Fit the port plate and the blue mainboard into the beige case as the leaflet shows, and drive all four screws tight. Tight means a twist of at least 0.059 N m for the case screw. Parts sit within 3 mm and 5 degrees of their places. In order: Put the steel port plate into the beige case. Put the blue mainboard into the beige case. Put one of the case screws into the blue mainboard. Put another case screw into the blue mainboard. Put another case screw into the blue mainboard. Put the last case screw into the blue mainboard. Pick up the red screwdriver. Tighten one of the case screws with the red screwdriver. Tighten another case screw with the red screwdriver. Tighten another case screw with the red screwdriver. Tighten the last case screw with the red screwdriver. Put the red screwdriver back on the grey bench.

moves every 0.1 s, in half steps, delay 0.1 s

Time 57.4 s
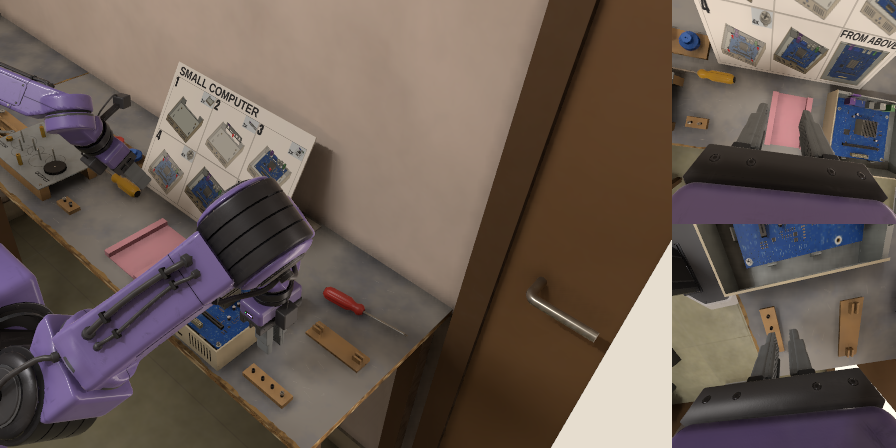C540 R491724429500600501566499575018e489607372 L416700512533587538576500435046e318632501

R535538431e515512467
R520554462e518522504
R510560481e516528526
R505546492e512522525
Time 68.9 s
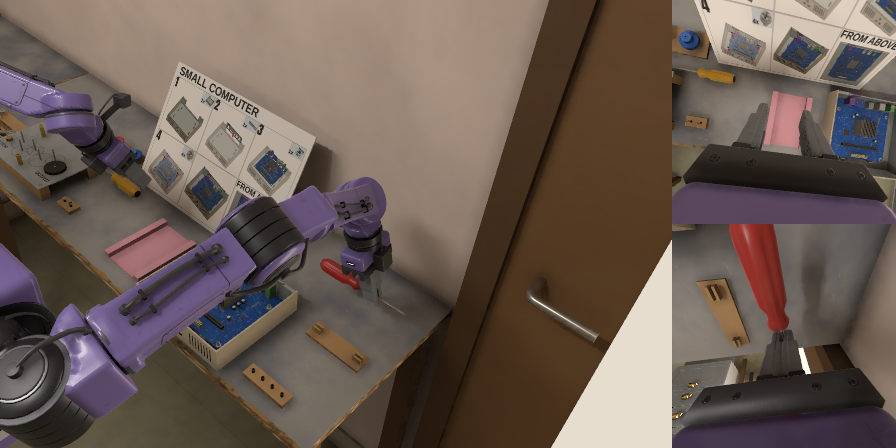C540 R533724465518598498559491580004e491630396 L417700512531587537577499437046e321630502

R398448512568522543500 L586448440469450509500
R392446514568522545500 L599440429465444513500
R388444513568522549500e545492366 L606436424461440512500
R386444513565520550500 L610434420461440512500
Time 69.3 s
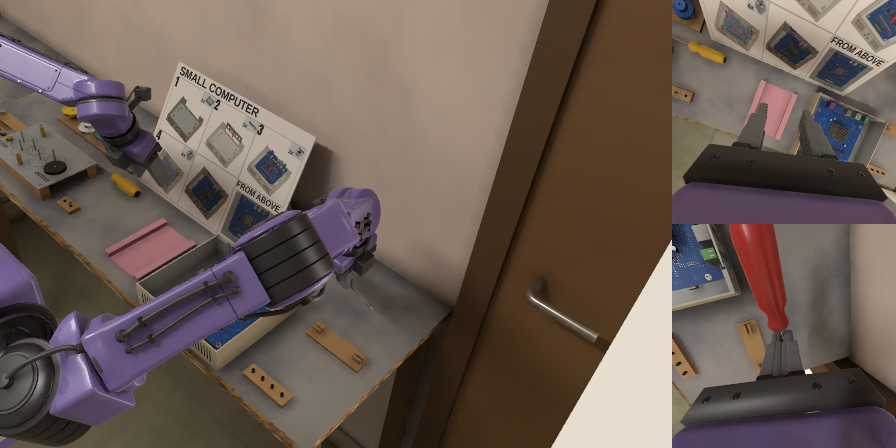C540 R518716467499595531571479567004e499624376 L430692503518594529591496459046e343622502

R386446513565518554500 L610434418461438510500
R392452512563516556500 L611436416463438511500
R401460509561514560500 L610442418465436509500
R413468506560512562500 L610452422469432507500
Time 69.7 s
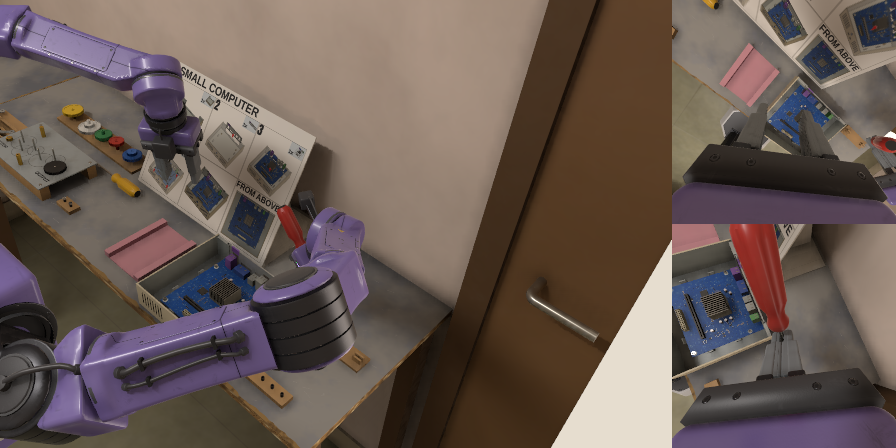C540 R502709468482579558582479554004e503628362 L445683493506599515599496488046e360620498

R423478503558510562500 L608462426476428504500
R440490500553508555500 L607474432484422500500
R456506498544508546500e494644439 L605484436492420499500
R474528496531506533500e488622461 L602492437496416500500
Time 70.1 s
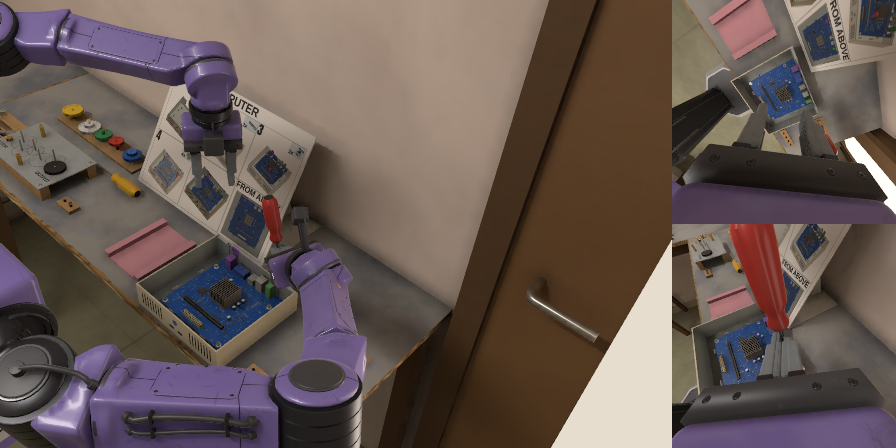C540 R489705470464549579589492545004e507648348 L462676481500600502596500526046e379620489

R486548497520506522500e484604476 L600498439500416498500
R494564497e483588488 L596506443500418498500
R498566498 L587514450502426498500
R500550498 L562532466502446498500
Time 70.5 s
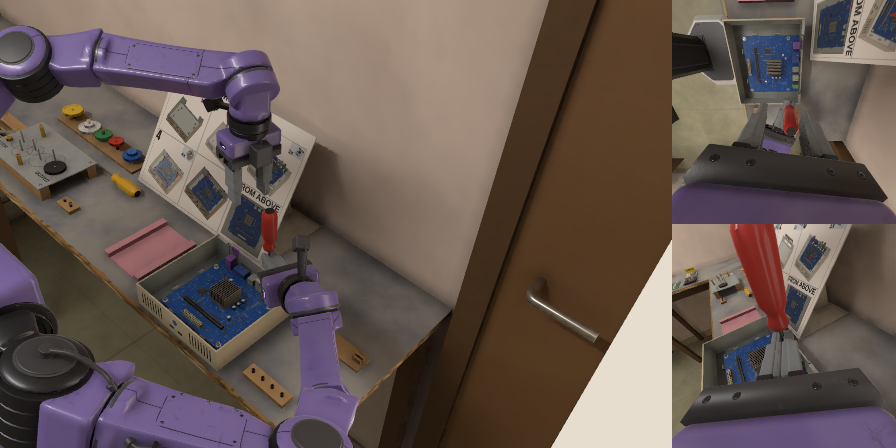C540 R485712469460532586591500542004e505668343 L480675470499600499572501569046e398625472

L536546481502468498500
L515540495
R498502502
L500510502
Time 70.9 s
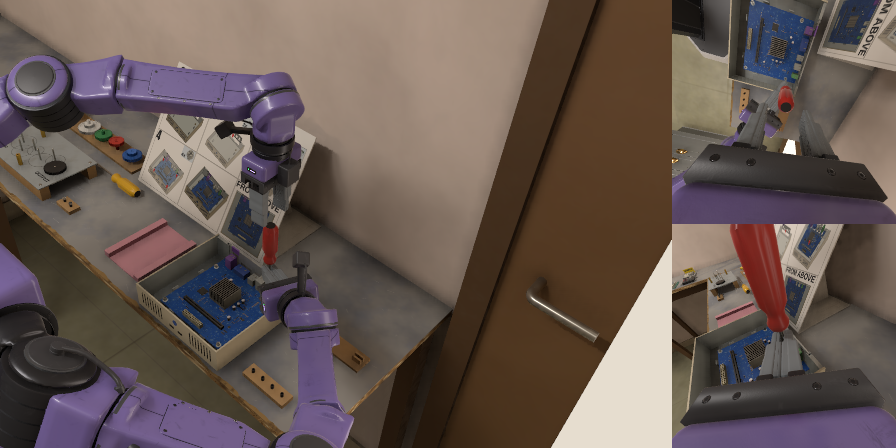C540 R485717469460531586591500542004e504670343 L486681467499600500558501581046e402629468

hold
hold
L500500500
hold
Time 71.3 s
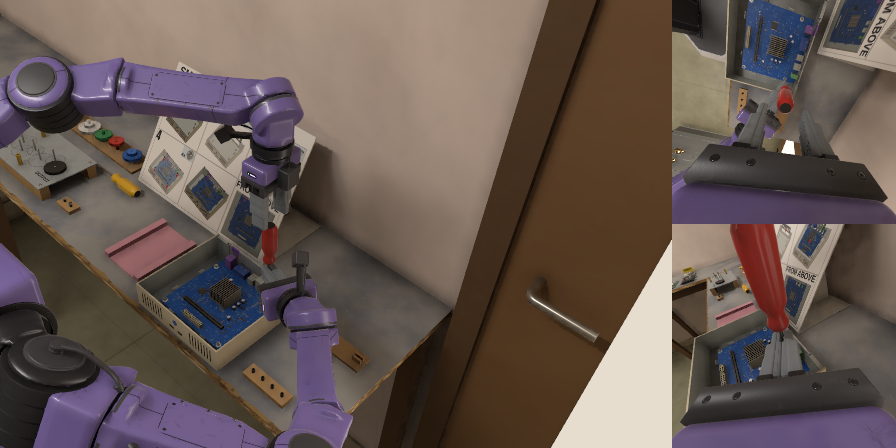C540 R485717469460531586591500542004e504670343 L486682467500600500558500582046e402630468

hold
hold
L500524500
L500550502
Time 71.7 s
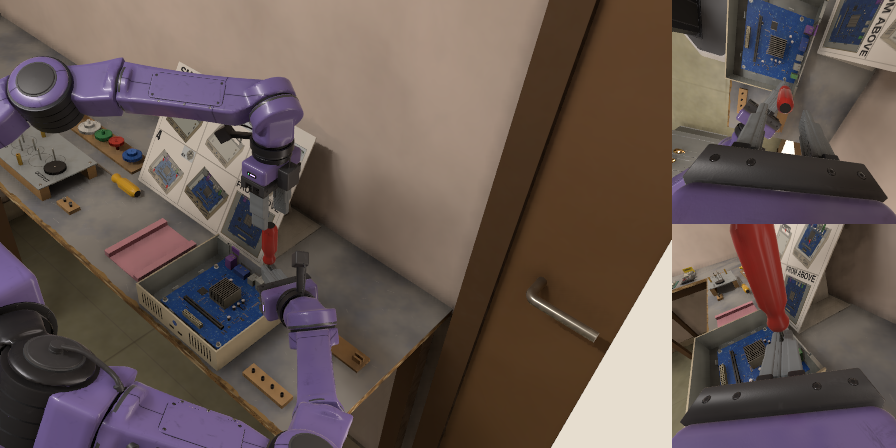C540 R485717469460531586591500542004e504670343 L486682467500600500558500582046e402630468

L498576502
L498586504
L498586502
L498578502
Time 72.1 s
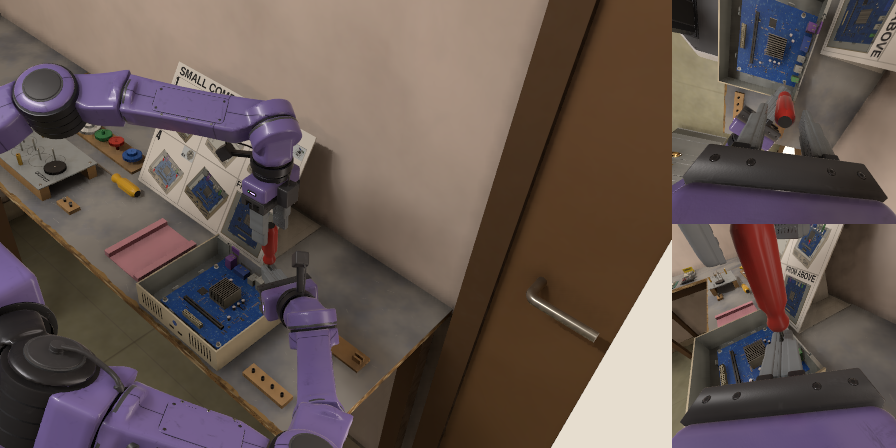C540 R485717469460531586591500542004e504670343 L486693467500600500558500582046e402634470

L498556500
hold
hold
hold
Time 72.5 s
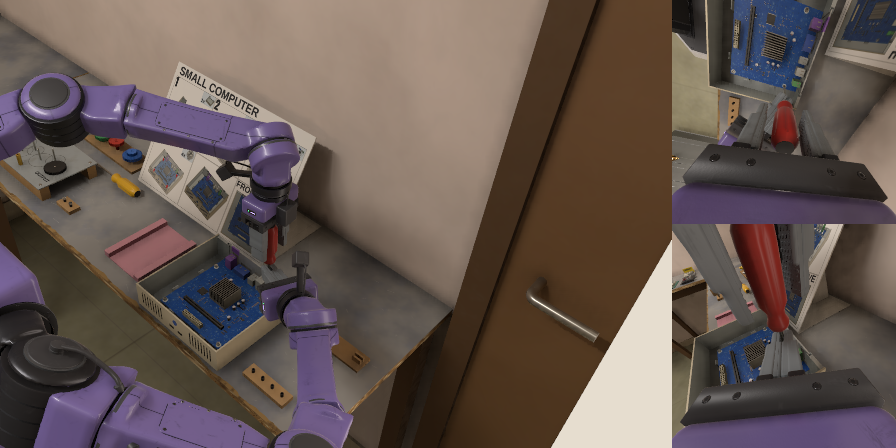C540 R485717469460531586591500542004e504670343 L486702468500600500558500582046e402639472

hold
L500500500500500500467
hold
hold
hold
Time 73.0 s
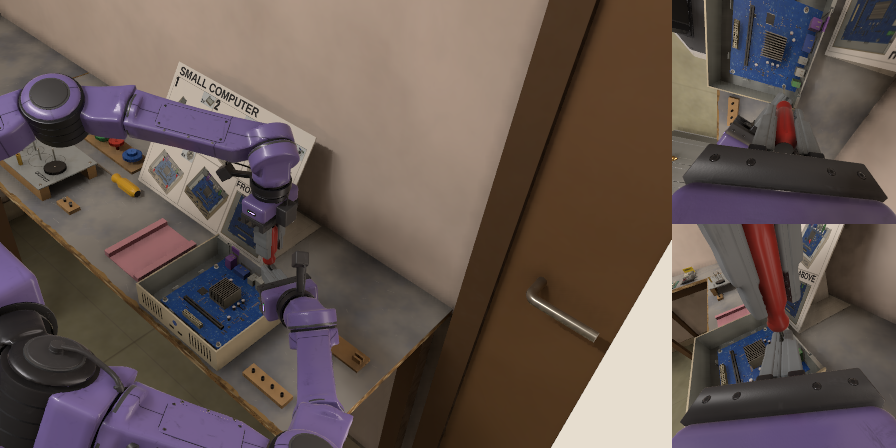C540 R485717469460531586591500542004e504670343 L486702468500600500558500582024e402639472

hold
hold
R500500500500500500528
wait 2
R498500500
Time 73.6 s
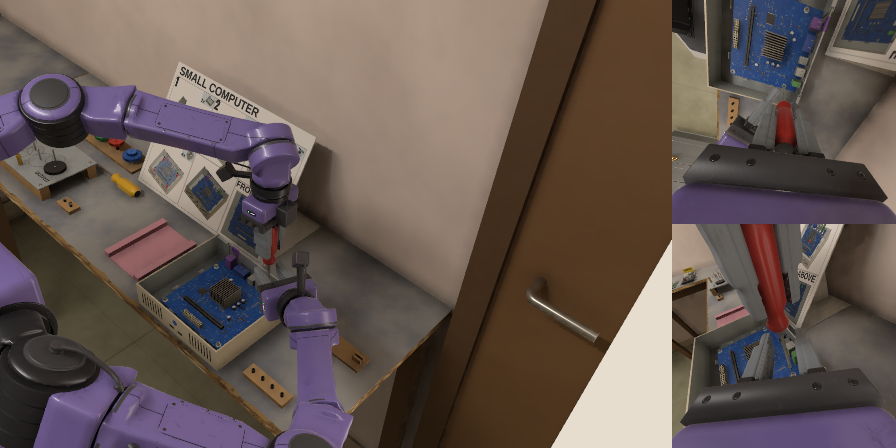C540 R485717469460531586591500542032e504670343 L486702468500600500558500582024e402639472

R498506500 L500498500500494500500
R498516502 L500498500500482500500
R498526502 L500498498500472500500
R498534502e491530505 L500498498500464500500
R500530502 L500500498500468500500
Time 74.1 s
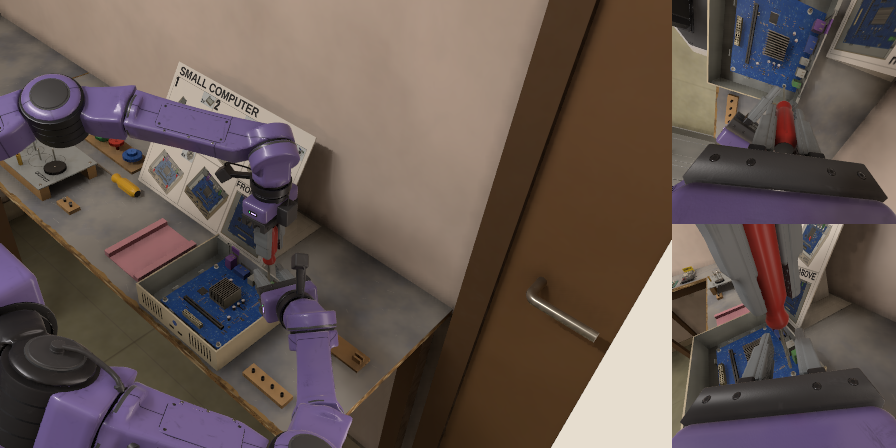C540 R485719469460531586591500542032e504671343 L486702468500600500552500585024e402639472

hold
hold
hold
R498500500
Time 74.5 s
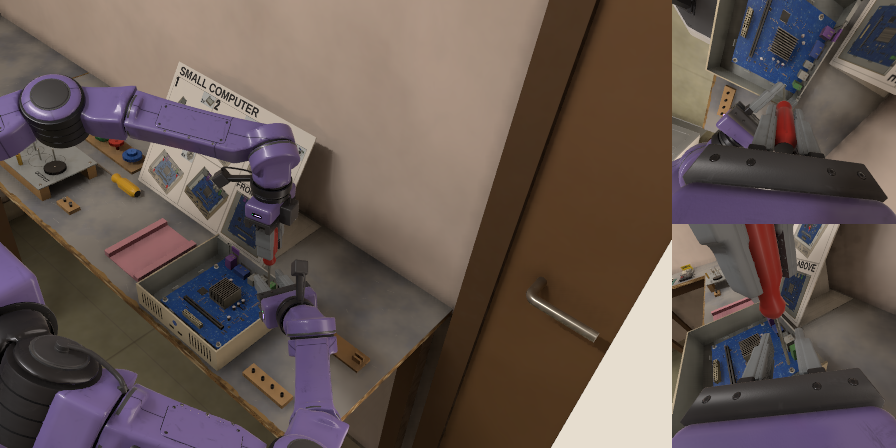C540 R485722469460531586591500542032e503675344 L486702467500600500540500592024e403639472

hold
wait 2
L502506500
L504514500500502500500
R500500500 L504520498
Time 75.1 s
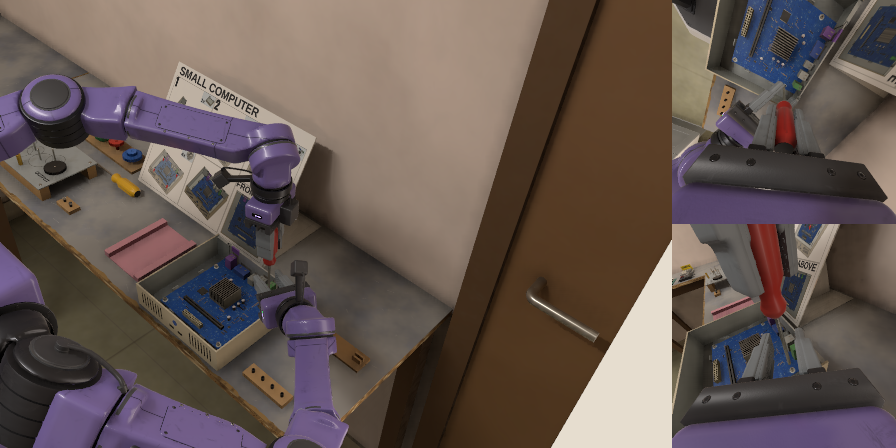C540 R485722469460531586591500542032e503675344 L486703467500600500540500592024e403640472

L504520498
L502518500
L500514500
L498510500
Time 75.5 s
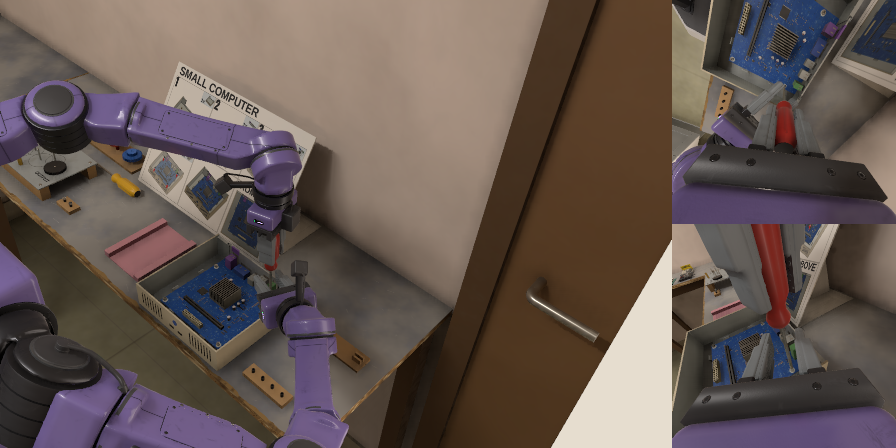C540 R485722469460531586591500542032e503675344 L487705467500600500540500591024e403641471

hold
hold
hold
L500502502
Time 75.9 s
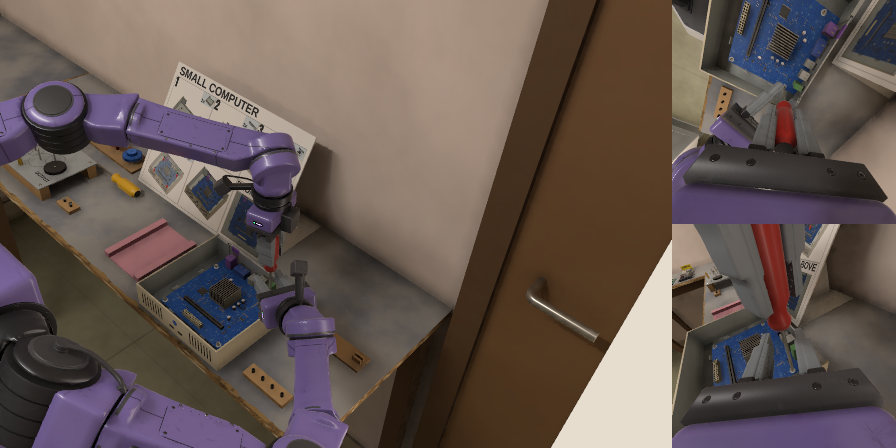C540 R485722469460531586591500542032e503675344 L487706467500600500540500591024e403642471

L500500502
L498500504
hold
L495500506
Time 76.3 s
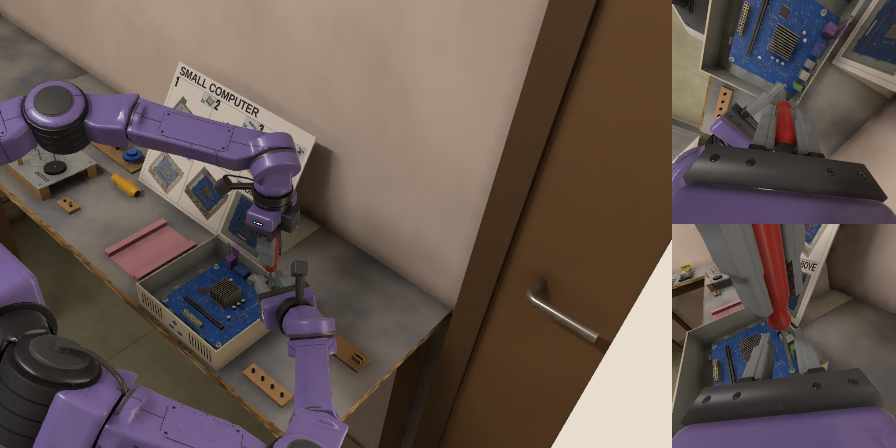C540 R485722469460531586591500542032e503675344 L487706467500600500540500591024e403642472

L495500506
L498500502
L500500496
L503500492
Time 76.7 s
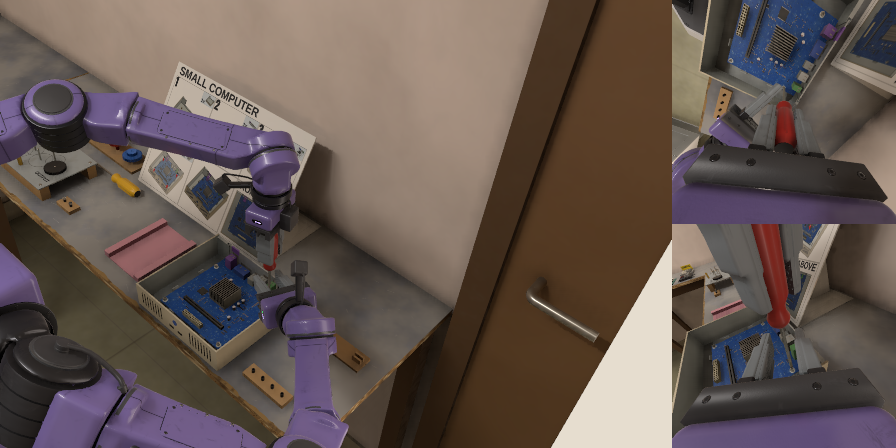C540 R485722469460531586591500542032e503675344 L486706468500600500540500591024e403642472

L505500490
L503500494
L498498500
L495498506
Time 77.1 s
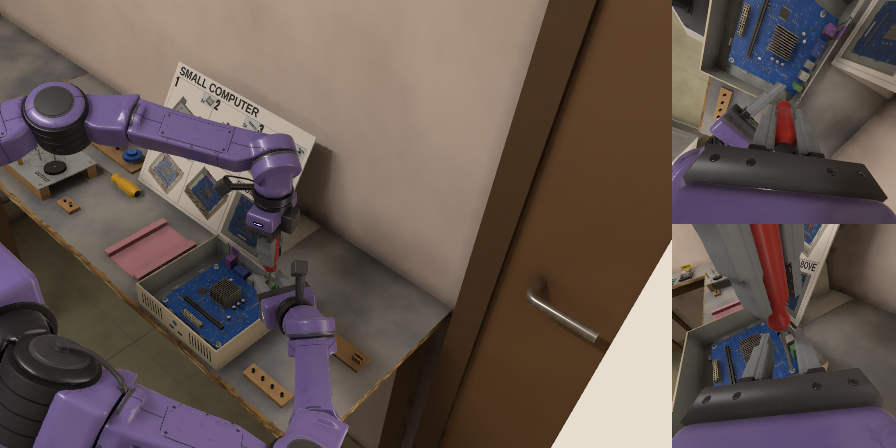C540 R485722469460531586591500542032e503675344 L487706467499600501540500591024e403642471

L493498507
L498502504
L500504500
L502504496
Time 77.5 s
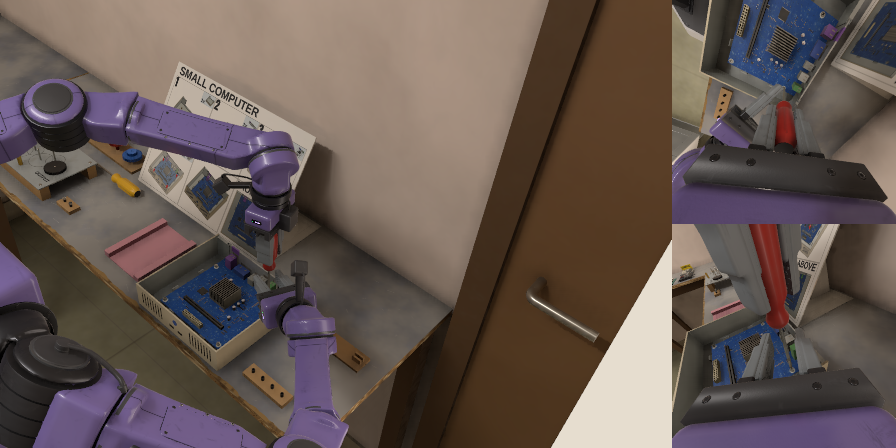C540 R485722469460531586591500542032e503675344 L486706468500600500540500591024e403641473

hold
hold
hold
L502502500
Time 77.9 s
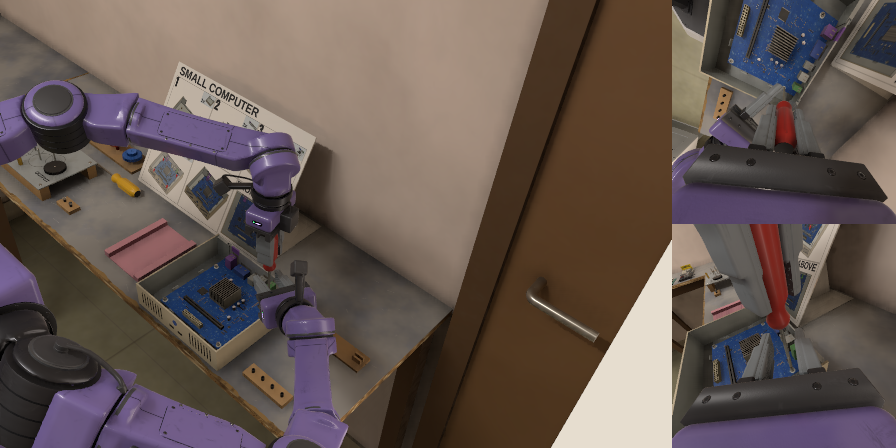C540 R485722469460531586591500542032e503675344 L486706468500600501540500592024e403642472

L502500500
L500498500
L498498498
L494498497
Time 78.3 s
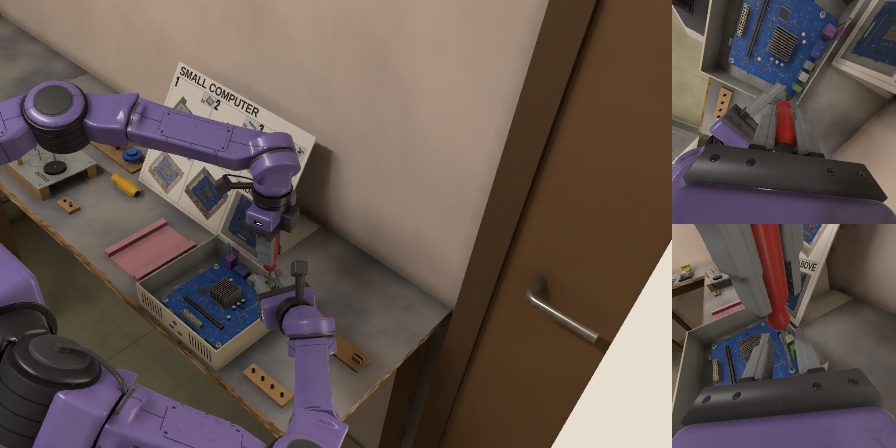C540 R485722469460531586591500542032e503675344 L486706468500600500540500591024e403642472

hold
L498498500
L504500500
L508500503
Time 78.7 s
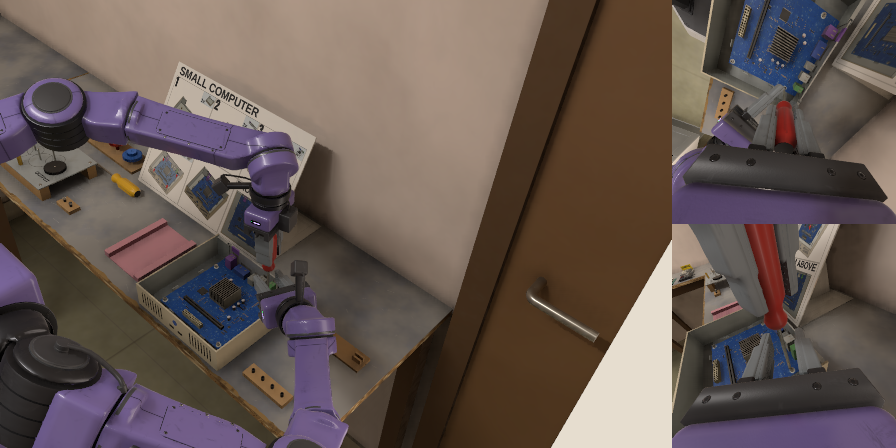C540 R485722469460531586591500542032e503675344 L486706467500600500540500591024e402641473

L510500505
L506498503
L498498498
L493500493
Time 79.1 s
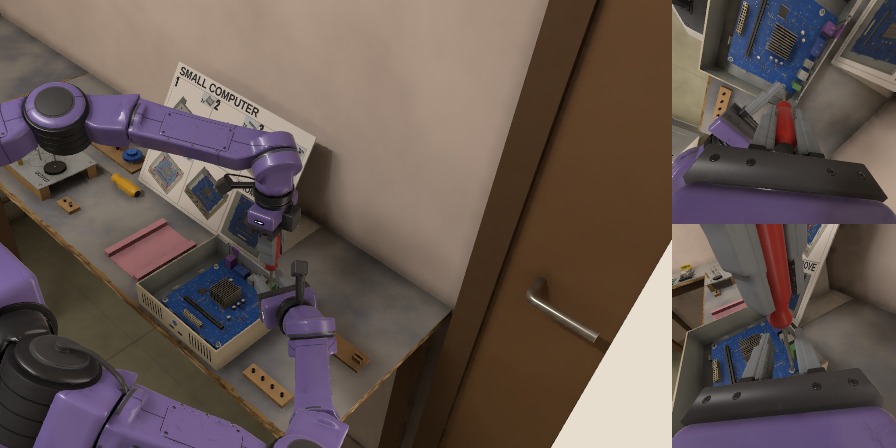C540 R485722469460531586591500542032e503675344 L487706468500600500540500591024e404642471

L491500493
L494500497
L502498500
L508498505
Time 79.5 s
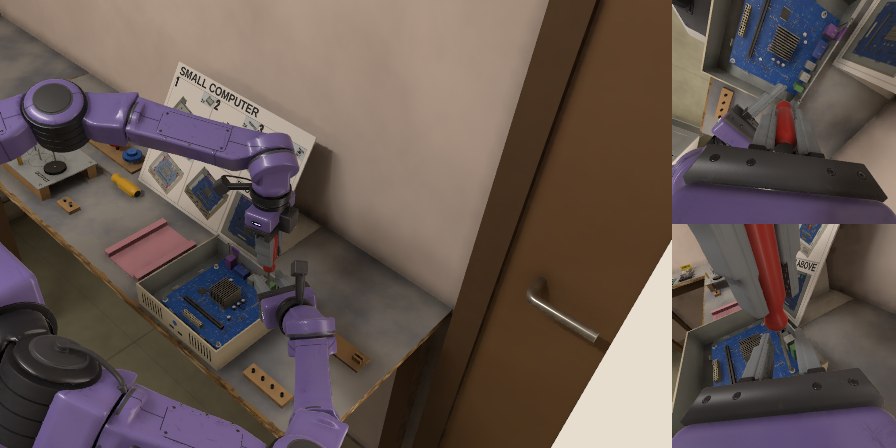C540 R485722469460531586591500542032e503675344 L486706467500600500540500591024e403641472

L510500505
L504502504
L496504500
hold
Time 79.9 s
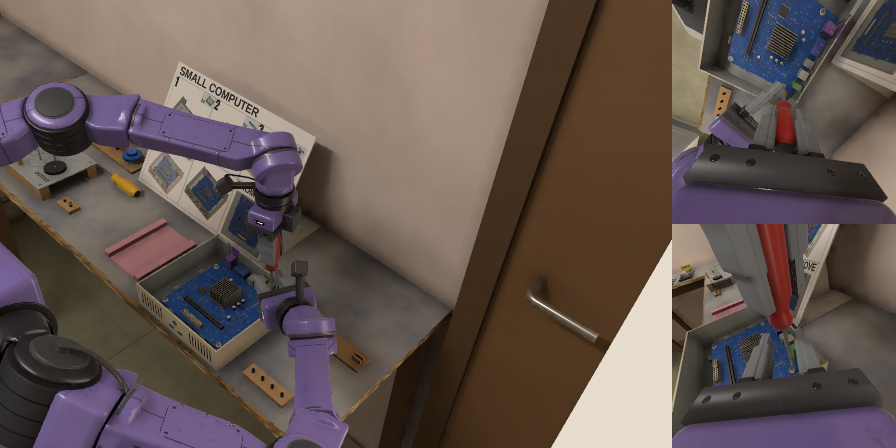C540 R485722469460531586591500542032e503675344 L487706468500600500540500591024e404642471

hold
L498504500
hold
hold
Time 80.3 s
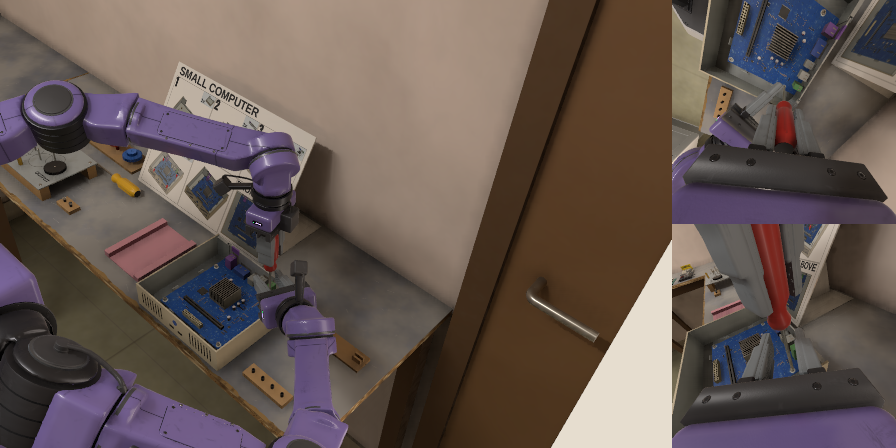C540 R485722469460531586591500542032e503675344 L487706467500600500540500591024e403642472

L498502500
L496500500
L498500498
L500500496
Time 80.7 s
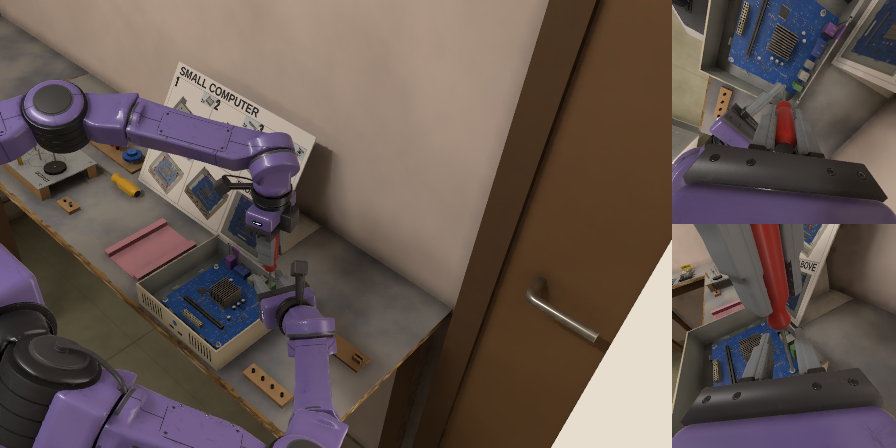C540 R485722469460531586591500542032e503675344 L486706467501600500540500591024e403642472

L503500494
L503500492
L500500498
L497500506
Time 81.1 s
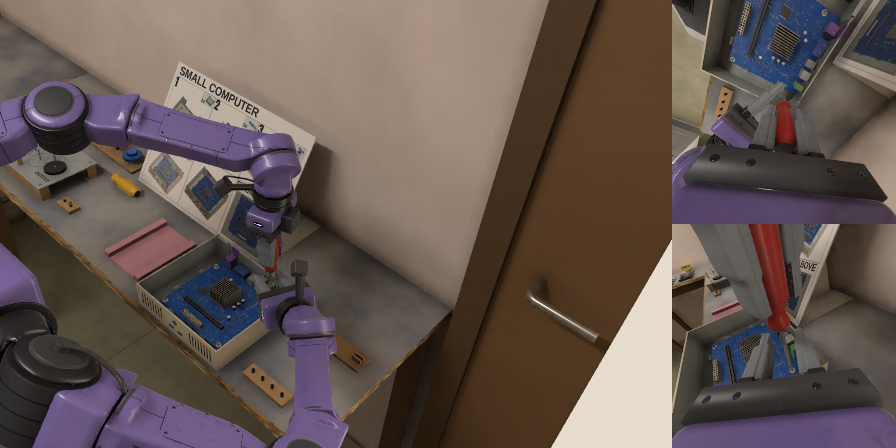C540 R485722469460531586591500542032e503675344 L487706467500600500540500591024e403642471

L495500512
L493500513
L497500506
L502500498
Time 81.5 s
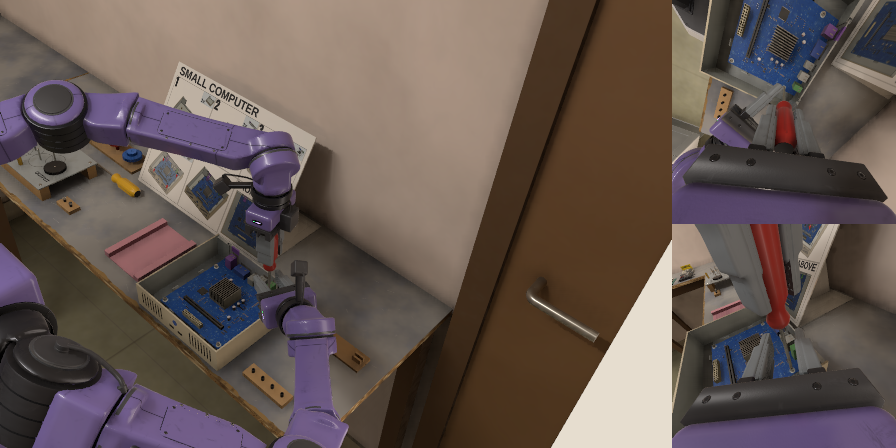C540 R485722469460531586591500542032e503675344 L486706468500600500540500591024e403642472

L507500491
L509500489
L505500494
L500498502
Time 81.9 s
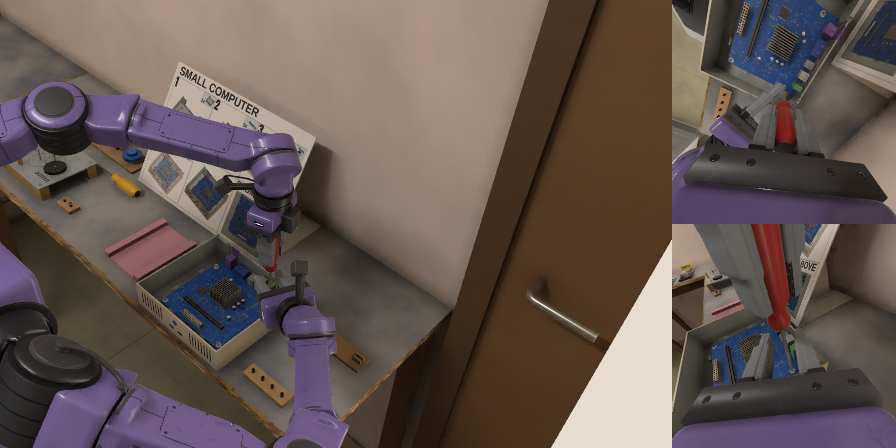C540 R485722469460531586591500542032e503675344 L487706467499600501540500591024e404642470

L497498508
L495500510
L495502506
L498504498
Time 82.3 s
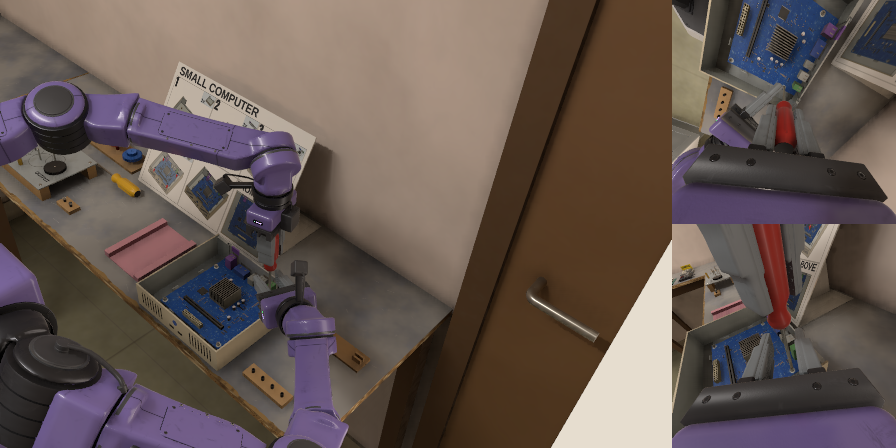C540 R485722469460531586591500542032e503675344 L486706468500600500540500591024e403642472

hold
hold
L500504496
hold
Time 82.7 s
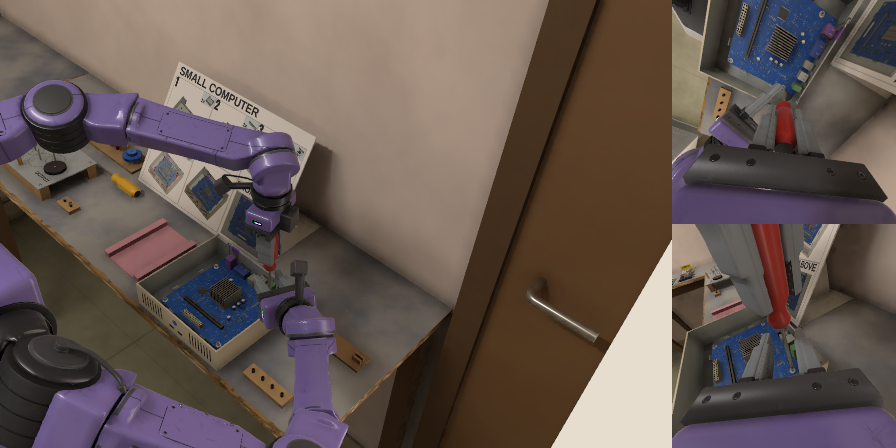C540 R485722469460531586591500542032e503675344 L486706468500600501540499591024e403642472

hold
L500494498
L500484498
L498474498
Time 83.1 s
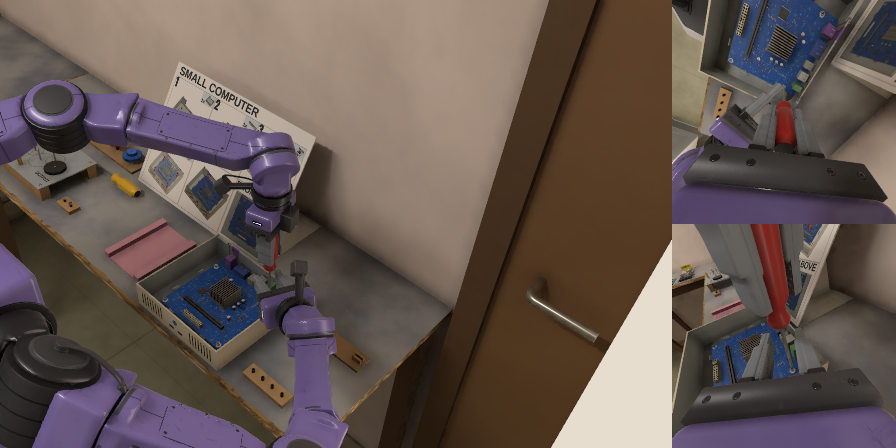C540 R485722469460531586591500542032e503675344 L486706467500600500540500591024e403642472

L496470500
L496476498
hold
hold
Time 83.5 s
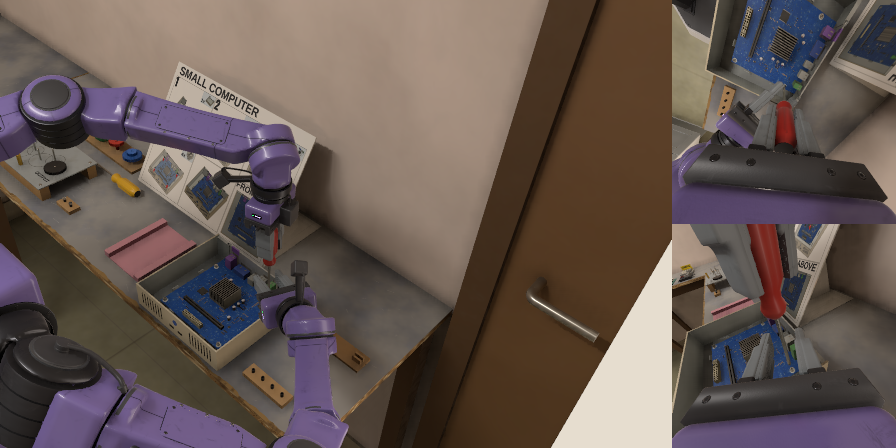C540 R485722469460531586591500542032e503675344 L486702467500600500540500591024e403640472

L500498500
hold
hold
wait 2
L502510500
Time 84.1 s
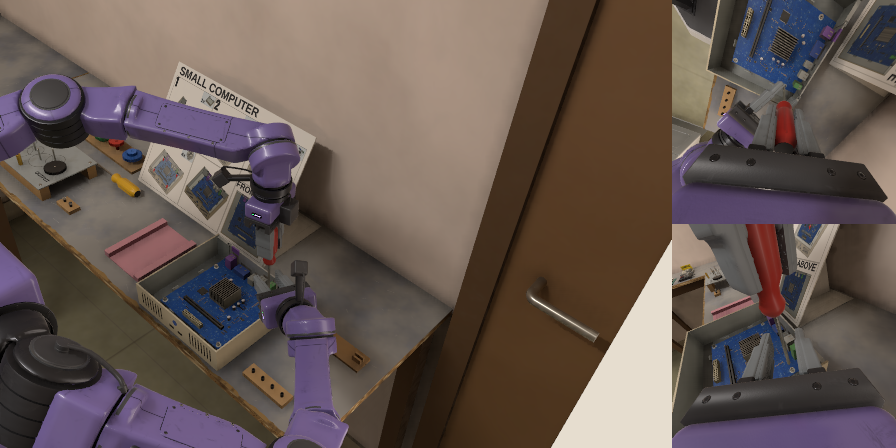C540 R485722469460531586591500542032e503675344 L486702467500600500540500591024e403639472

L504520502
L504528502
L502526502500498500500
L500518502
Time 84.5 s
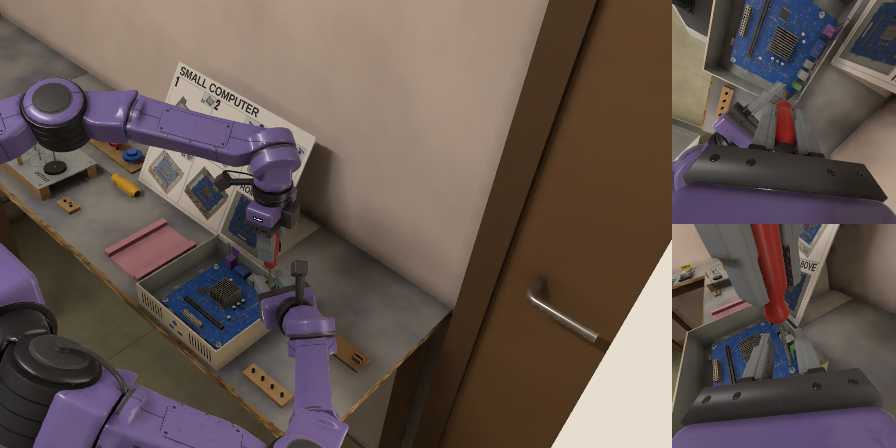C540 R485722469460531586591500542032e503675344 L487704467500600500540500591024e403641472

L498508504
L495502506
L495500506
L498500502
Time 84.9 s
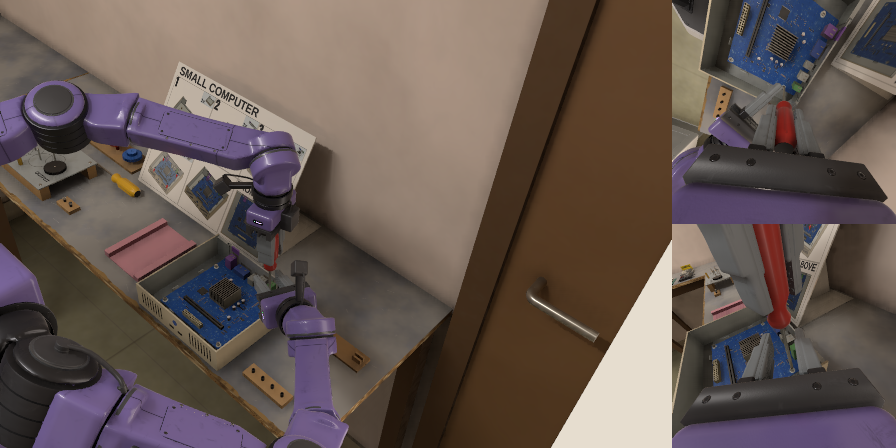C540 R485722469460531586591500542032e503675344 L486706468500600500540500592024e403642472

L500500496
L503500492
L503500490
L501500494
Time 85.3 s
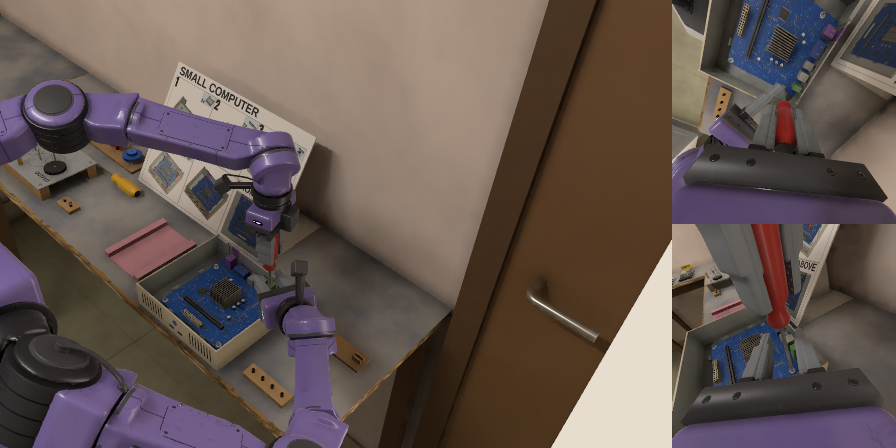C540 R485722469460531586591500542032e503675344 L486706468500600500540500592024e403642472

L498500502
L495500506
L493500507
L496502504
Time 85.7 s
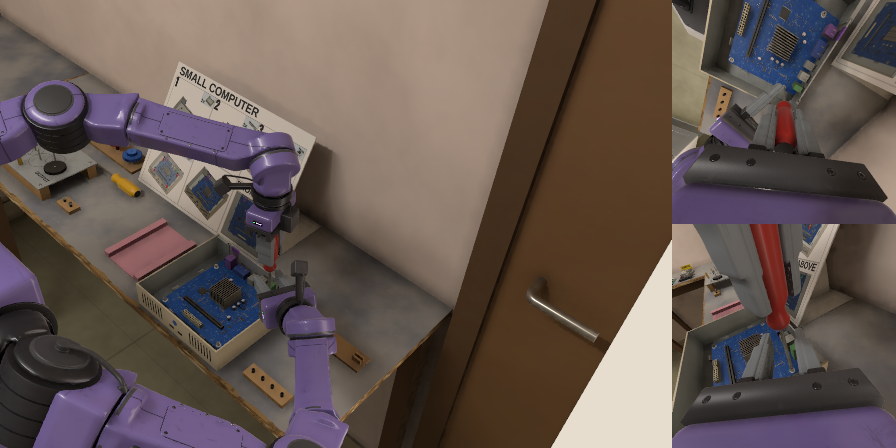C540 R485722469460531586591500542032e503675344 L486706468500600499540500592024e403642473

L500504500
hold
hold
hold
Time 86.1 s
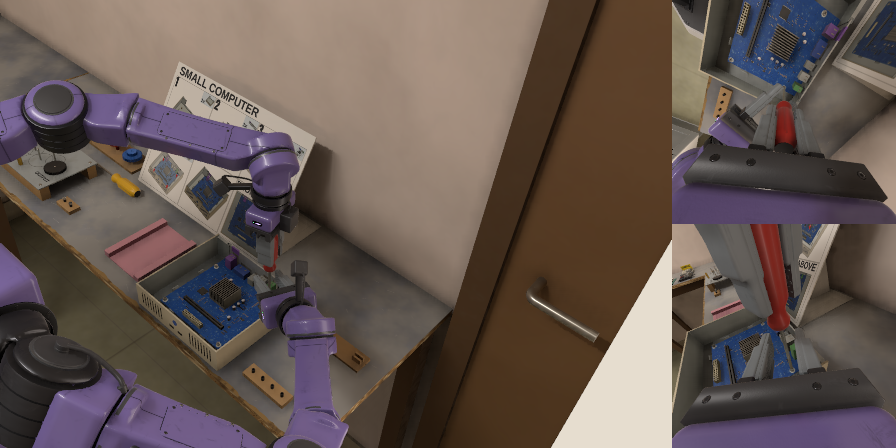C540 R485722469460531586591500542032e503675344 L486707468500600500540500592024e403642472

hold
L500500500500546500500
L500500500500594500500
L500500498500634500500
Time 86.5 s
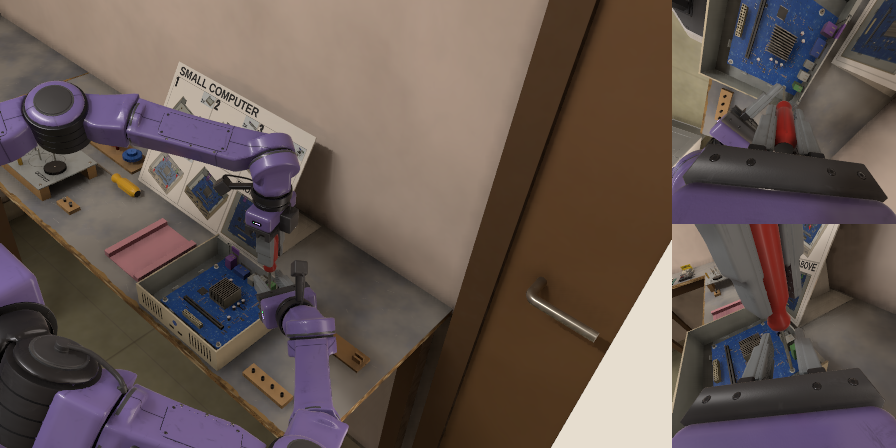C540 R485722469460531586591500542032e503675344 L486707468500600499555500584024e403642472

L500502498500650498500
L500502498500654498500
L500502498500656498500
L500502498500656498500
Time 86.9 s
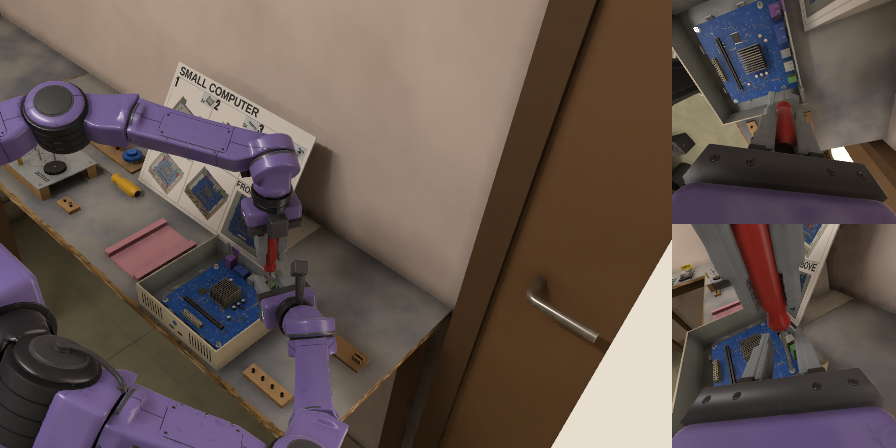C540 R485722469460531586591500542032e503675344 L486707467500600500598500518024e403642472

L500502496500656500500
L500502496500656500500
L500502498498656500500
L498502498498656500500
